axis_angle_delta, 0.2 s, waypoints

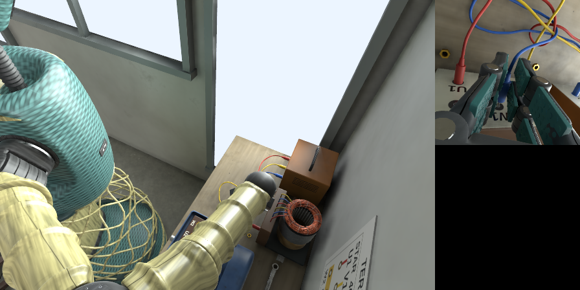R 721 -121 884, 11 28 -95, 42 86 30, 12. Camera 582 -552 1709, 0 64 -76, 100 2 2

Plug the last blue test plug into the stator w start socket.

position: 0.2 -0.1 0.0; rotation: -0.28 -0.95 0.14 0.1; gripper: 0.0
